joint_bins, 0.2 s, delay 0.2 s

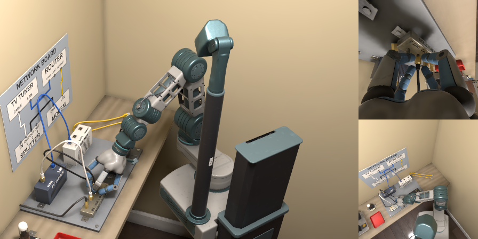R joints -1 -92 2 135 2 8 -42, 211 422 66, 0 58 -82, -71 58 41, 28, tips 0 -23 157, 24 0 157, 0 24 157, -23 0 158. Torso joints 552. Base. Camera -910 911 1312, 64 -47 -61, -55 -83 7

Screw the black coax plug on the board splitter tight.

129 151 150 103 91 156 78 44 128 128 128 128 128 128 128 126 128 128 128 128 128 128 128 128
